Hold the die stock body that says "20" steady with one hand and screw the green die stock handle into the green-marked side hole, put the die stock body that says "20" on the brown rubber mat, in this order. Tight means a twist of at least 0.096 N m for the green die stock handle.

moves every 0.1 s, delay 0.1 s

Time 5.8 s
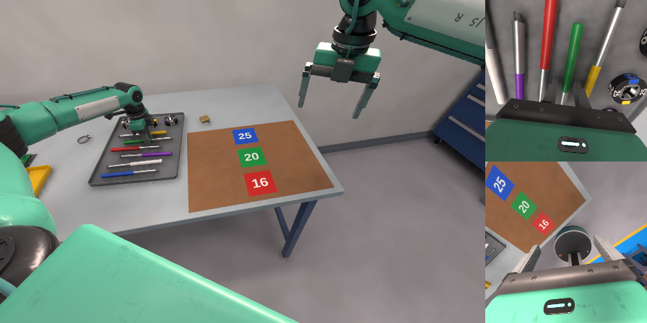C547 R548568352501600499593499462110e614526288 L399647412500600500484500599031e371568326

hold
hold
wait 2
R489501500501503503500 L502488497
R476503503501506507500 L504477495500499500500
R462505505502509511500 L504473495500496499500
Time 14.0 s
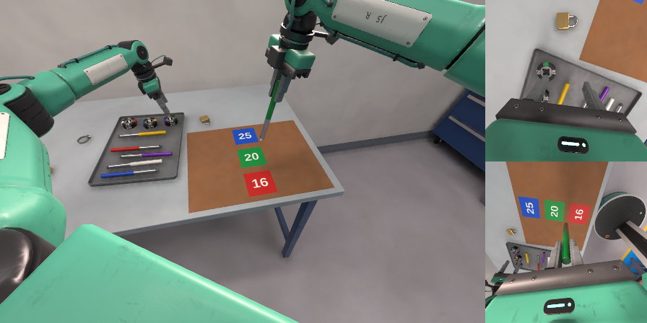C547 R523571371486599503546509412016e592529300 L419619434518598510537503407070e382560337

R540484501498500490500 L490531527505489510500
R530487500499500492500 L493524519504492508500
R516493499 L496513509503495505500
hold
hold
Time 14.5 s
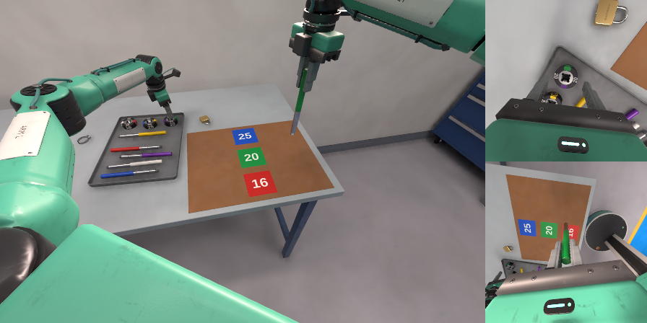C547 R538565372500600500547500412016e593523298 L415632445502599517550514414070e395564344

R501498498 L501499498500500500500
hold
hold
hold
L500498498
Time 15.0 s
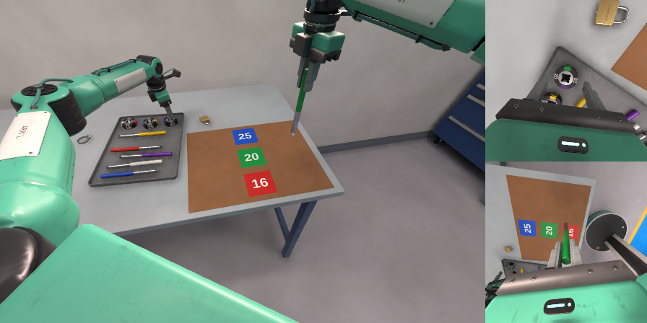C547 R538565372500600500547500412016e594523298 L415633445502599517550514414070e395564345

hold
hold
L498506498
L496515498
L497522499
L499524501500501500500
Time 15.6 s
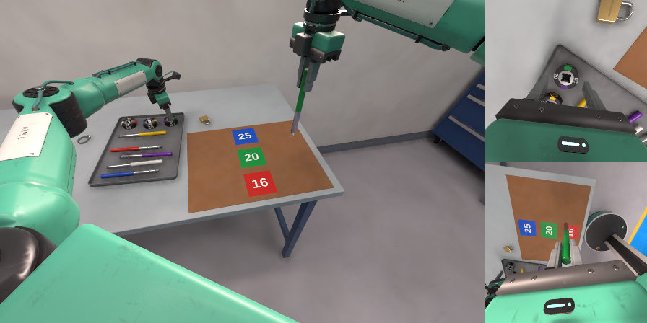C547 R538565372500600500547500412016e594523298 L414636445502599517550514414070e395566345

L500520501
L501513500
L501505499
hold
hold
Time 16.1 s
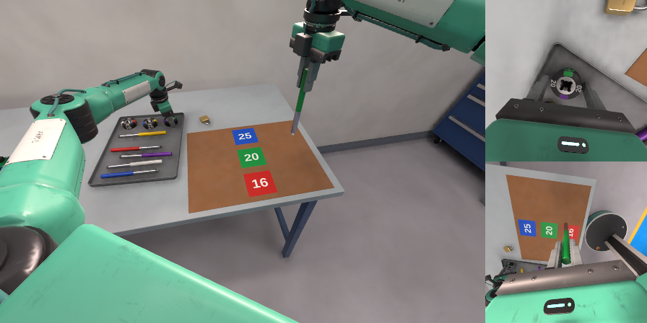C547 R538565372500600500547500412016e594523298 L413645446502599517549514414070e398571346

L501499499500500500460
L501499499500500500460
L500499498501500500460
L500499498501500500490
L500499498500500500490
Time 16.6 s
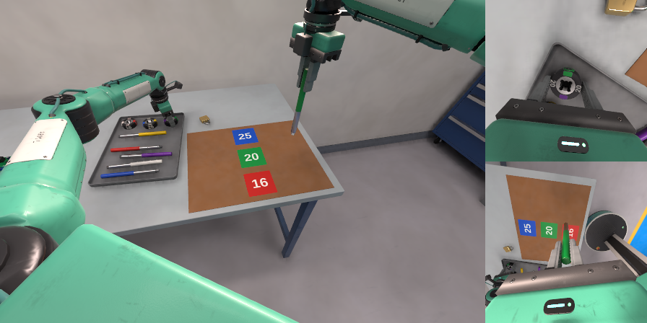C547 R538565372500600500547500412016e593523298 L413645446502599517549514414061e398571346

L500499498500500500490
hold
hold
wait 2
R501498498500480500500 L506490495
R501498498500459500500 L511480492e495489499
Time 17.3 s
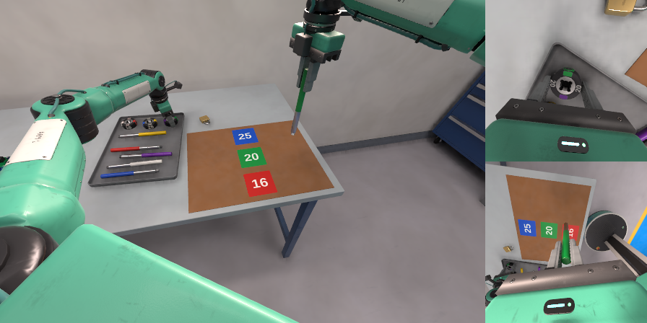C547 R538565372500600500547500412016e593523298 L413645446503599517549513414061e398571346

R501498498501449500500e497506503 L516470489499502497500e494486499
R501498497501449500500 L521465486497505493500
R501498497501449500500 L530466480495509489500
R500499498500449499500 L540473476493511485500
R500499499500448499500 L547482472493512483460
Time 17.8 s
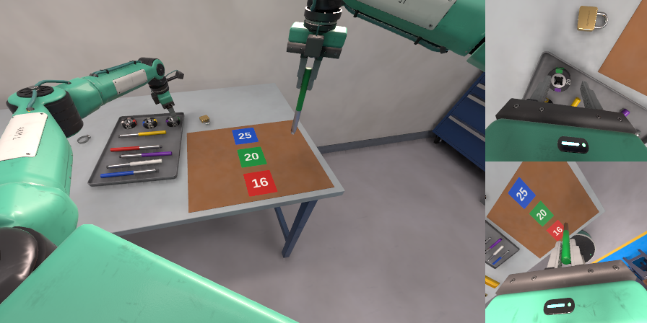C547 R538565372500600500597500476016e594525299 L423632440512598513544506410056e393564344

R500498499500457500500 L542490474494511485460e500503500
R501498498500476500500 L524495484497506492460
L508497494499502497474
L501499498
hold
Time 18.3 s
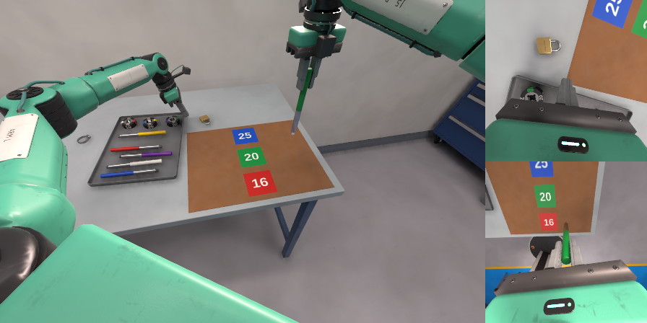C547 R538565372500600500594500534016e594527299 L439627431532595503531492405000e390564342

L499499499500499501540
L492500503500497503540
L484502508500495505540
L475505513499493507540
L469508516499491509529
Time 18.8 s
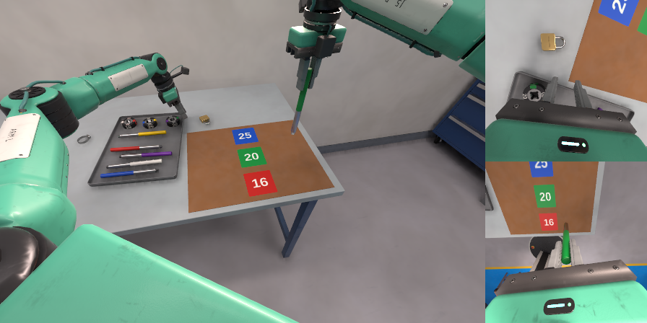C547 R538565372500600500594500534016e594527299 L435628433528596503535493406041e391565343

L465509518499489510500
L467508516500490510500
L472506513500492509500
L480504509501494507500
L490501504
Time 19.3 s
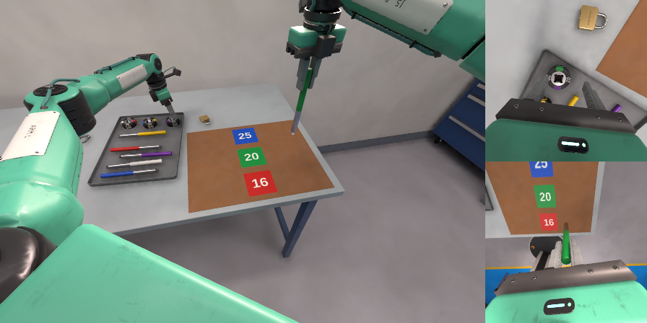C547 R538565372500600500594500533016e594527299 L418633442512599505550498414070e400566347

hold
hold
hold
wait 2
L500498498500499500500
hold
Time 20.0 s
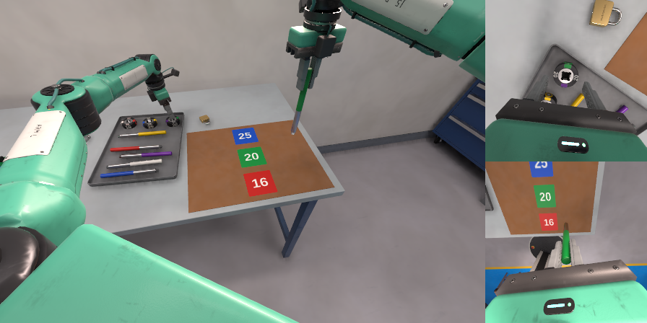C547 R538565372500600500594500533016e594527299 L416633443509599506553500415070e401566348

L501498498500500500500
hold
L501500498
L501508499
L501516499
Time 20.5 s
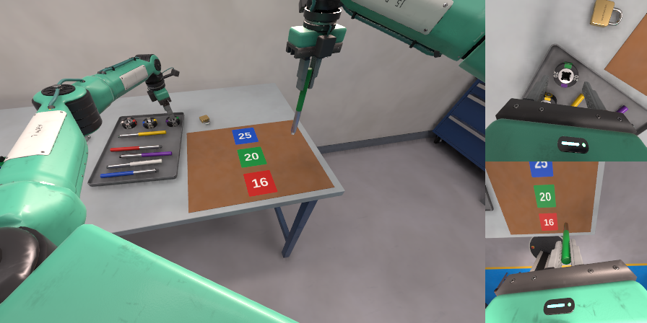C547 R538565372500600500594500533016e594527299 L416634444509599506553500415070e402566348

L502523499
L502525500
L503520499e518510507
L503513498
hold
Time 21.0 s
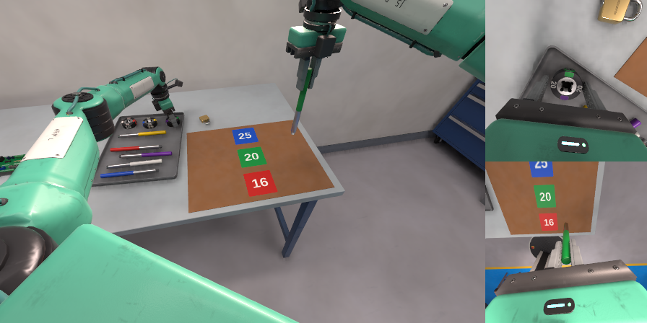C547 R538565372500600500594500533016e594527299 L416646444509599505553500415070e407571349

L500500497500500500460
L500500498500500500460
L500500498500500500460
hold
L501500497
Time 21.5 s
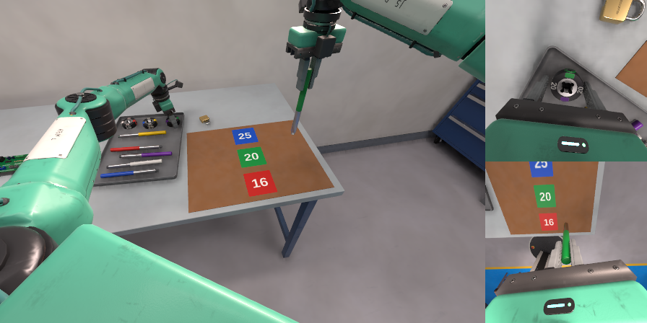C547 R538565372500600500594500533016e594527299 L416646445509599506553500415070e408572350

hold
L501500497500500500460
L501500497500500500490
L501500497500500500490
L501500497500500500490
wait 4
L506491494
L512481491
